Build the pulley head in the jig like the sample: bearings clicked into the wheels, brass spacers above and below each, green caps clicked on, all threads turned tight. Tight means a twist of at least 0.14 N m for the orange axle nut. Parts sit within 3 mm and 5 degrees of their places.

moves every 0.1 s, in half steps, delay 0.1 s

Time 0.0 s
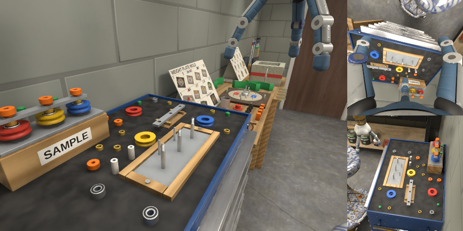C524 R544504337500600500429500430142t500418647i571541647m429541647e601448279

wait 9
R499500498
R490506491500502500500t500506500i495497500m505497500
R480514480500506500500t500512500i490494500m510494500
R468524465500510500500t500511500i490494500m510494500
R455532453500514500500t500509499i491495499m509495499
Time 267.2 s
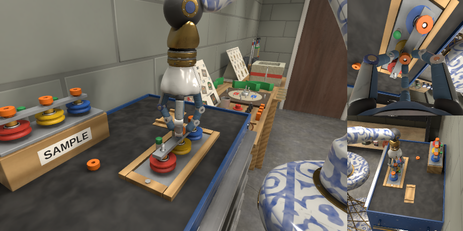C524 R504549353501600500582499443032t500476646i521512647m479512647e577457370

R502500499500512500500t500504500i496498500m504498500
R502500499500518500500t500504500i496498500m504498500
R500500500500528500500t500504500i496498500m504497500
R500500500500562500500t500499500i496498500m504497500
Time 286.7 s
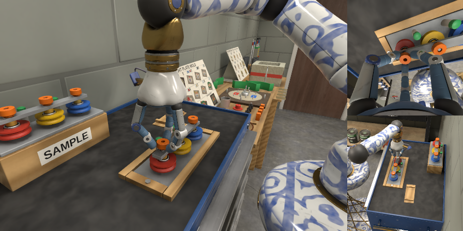C524 R494548337501600500598499521026t500479646i518511647m482510647e560477384

R500500500500600500500t500499500i499500500m502499500
R500498500500620500500t500505497i492496496m507495496e513450465
R502500499500624500500t500512494i484492491m514491492
R500500500500626500500t500517492i479489487m519489488
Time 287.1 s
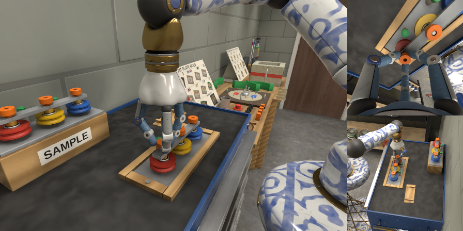C524 R494548337501600500592500460023t500480647i517509647m484510647e562471379

R502498499500624500500i480490488m518489489
R502498499500624500500i480491489
R500498500499624498500i480492489e507460450
R500498500499624498500
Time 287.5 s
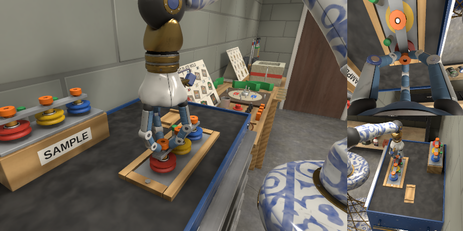C524 R494549337500600500526500403020t500482646i516507646m485509646e564460369

R500498500500622500500
R502498499500624500500e505466445
R502498499500624500500m517487489
R500498500500624500500
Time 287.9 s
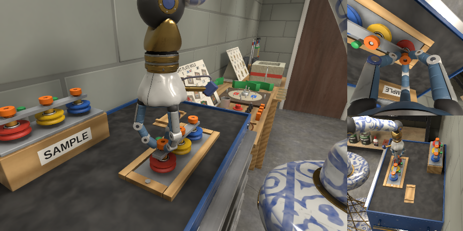C524 R494549337501600500441500419020t500482646i516508646m485510646e565452358

R500498500500624500500e500482455
R500498500500624500500
R500498500500624500500
R500498500500624500500i479492489m517487489
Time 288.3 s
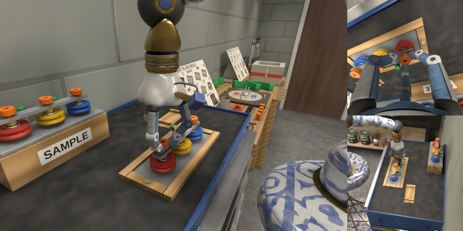C524 R494548337501600500400501495020t500482646i516508646m485509646e565448348

R500498500500624500500e498492473
R500498500500624500500
R500498500500624500500
R502498499500626500500
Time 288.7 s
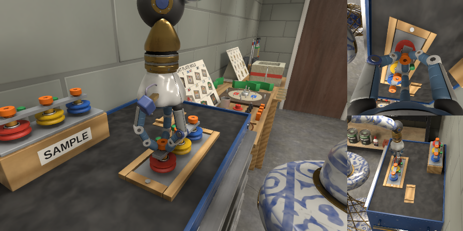C524 R494548337500600500433500574020t500482646i516508646m485509646e565446341

R502498499500626500500
R502498499500624500500
R502498499500624500500e500498487
R502498499502624499500
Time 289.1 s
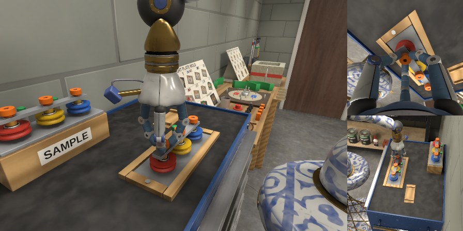C524 R494548337500600499517500599020t500482646i516508646m484509646e564445336

R502498499500614500500
R502498499500572500500
R502498499500528500500
hold
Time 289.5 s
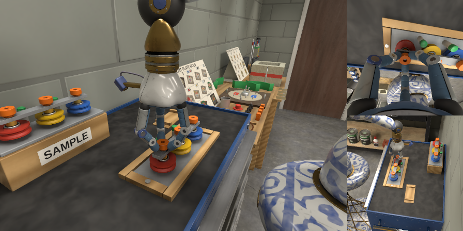C524 R494548337500600500580500561020t500482646i516508646m485509646e564445334

hold
R502498499500492500500t500511495i484494492m513490493
R502498499500486500500t500504499i494498498m504496498
R502498499500480500500t500499500i501500500m500501500
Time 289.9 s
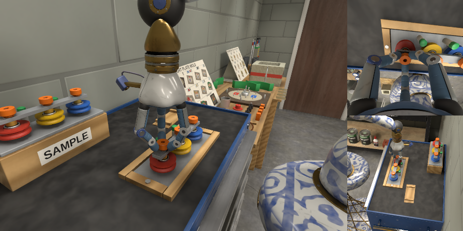C524 R494548337500600500580500560020t500482646i516508646m484509646e564445334

R502498499500470500500t500499500i501500500m499501500
R500500500500436500500t500499499i501500499
R500500500500400500500t500498499i502500499m498502499
R500500500500380500500t500497499i502501499m497502499e501504521
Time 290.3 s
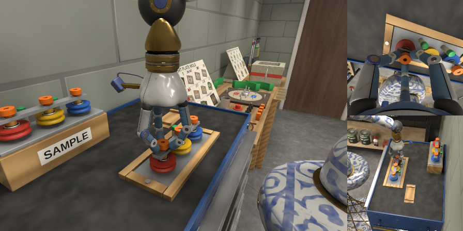C524 R494548337500600500562500578024t500480646i518510647m483509646e565445334

R500500500500376500500t500498500i502501500
R501500502500378500500m499501500
R500498500500376500500t500499501i502501501m499501501
R500500500500374500500
